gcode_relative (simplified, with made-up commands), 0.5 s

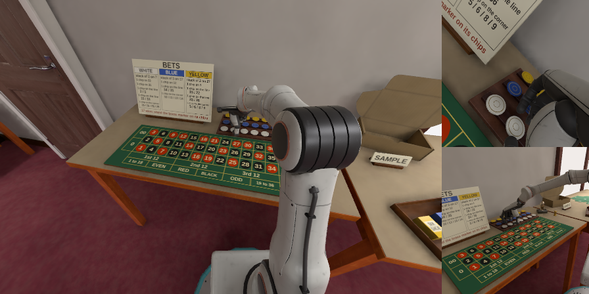R 738 73 21, 0 0 -100, 100 10 0, 29, tips 23 32 155, 23 102 157, 9 62 106, -14 57 93, -30 56 84. Base. Camera 24 155 565, 73 -1 -69, -2 -100 0

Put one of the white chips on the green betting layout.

G91 G1 X-0.1 Y0.3 Z-4.6 A0.0 B0.0 C0.0 S24.3
M100 (thumb) 0.9 4.1 0.1
M100 (index) 1.0 -6.0 0.1
